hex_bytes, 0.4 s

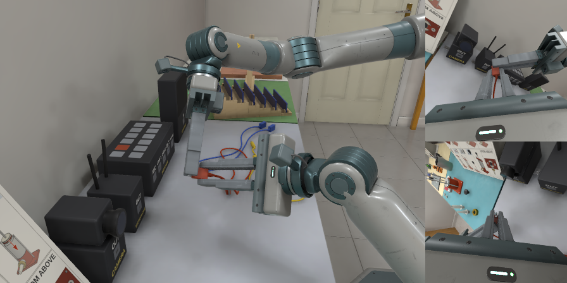R -42 339 569, -12 76 -64, -14 62 77, 11. L -12 348 565, -80 31 52, 12 -76 64, 20. Base. Camera 533, 0 44 90, 100 0 0

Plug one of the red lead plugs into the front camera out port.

7FD7FC7FD800800800D08800800800800800800FFA800800800
